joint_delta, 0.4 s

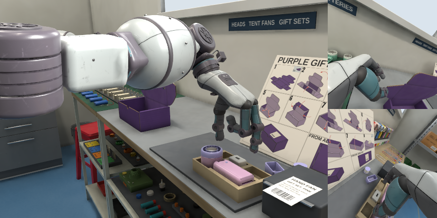R joints 101 66 -73 96 46 -102 107, 742 -563 101, 1 0 -100, 15 -99 0, 55, tips 22 7 153, 22 110 154, 8 54 93. L joints 108 65 -86 105 84 -22 66, 809 201 185, 10 -81 -58, -99 -12 0, 30, tips 22 -33 153, 30 -83 155, 6 -83 154. Torso joints 392. Base. Camera 283 -1086 368, 44 86 -26, 88 -47 -6

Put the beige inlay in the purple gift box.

R494468512460509438583501m500500500 L500501500501499501501501t500500500i500500500m500500500 B500500500
